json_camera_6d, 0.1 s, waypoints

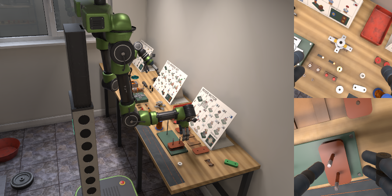R 234 244 1598, 3 88 48, 21 47 -86, 52, tips 0 -35 146, 12 34 147, -12 35 147. L 46 -203 1947, 32 69 65, 69 30 -66, 108, tips 0 63 145, 12 -62 147, -12 -62 147. Base. Camera 1074, 3 -88 -47
{"right": {"position": [0.234, 0.244, 1.598], "rotation": [0.976, -0.129, 0.173, 0.213, 0.465, -0.859], "gripper": 0.052, "thumb": [0.000, -0.035, 0.146], "index": [0.012, 0.034, 0.147], "middle": [-0.012, 0.035, 0.147]}, "left": {"position": [0.046, -0.203, 1.947], "rotation": [0.648, -0.660, 0.381, 0.693, 0.301, -0.656], "gripper": 0.108, "thumb": [0.000, 0.063, 0.145], "index": [0.012, -0.062, 0.147], "middle": [-0.012, -0.062, 0.147]}, "base": [0.000, 0.000, 0.000]}

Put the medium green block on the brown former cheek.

{"right": {"position": [0.294, 0.242, 1.563], "rotation": [0.996, -0.081, 0.042, 0.075, 0.467, -0.881], "gripper": 0.046, "thumb": [0.000, -0.031, 0.145], "index": [0.012, 0.031, 0.146], "middle": [-0.012, 0.031, 0.146]}, "left": {"position": [0.047, -0.203, 1.947], "rotation": [0.647, -0.661, 0.380, 0.693, 0.302, -0.655], "gripper": 0.108, "thumb": [0.000, 0.064, 0.146], "index": [0.012, -0.062, 0.147], "middle": [-0.012, -0.062, 0.147]}, "base": [0.000, 0.000, 0.000]}
